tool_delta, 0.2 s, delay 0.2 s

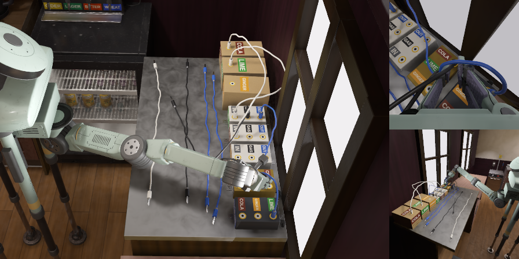R 275 1309 957, 51 74 45, 67 -1 -74, 14. Base. Camera 1433, 2 74 67, 100 -3 0

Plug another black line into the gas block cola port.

R497499500500499500486 B500500500
